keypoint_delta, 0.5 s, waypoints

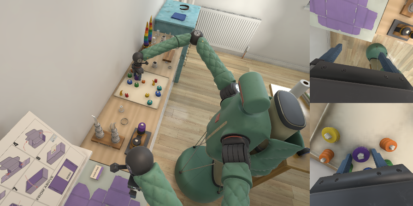R -49 1080 1175, 0 100 0, 65 0 -76, 60. L 7 753 213, 0 100 0, 23 0 97, 110. Base. Camera 1102, 8 77 63, 100 -10 0

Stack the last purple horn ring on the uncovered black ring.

R500487495515500483488500517 L500500501500500499500499499 B500500500
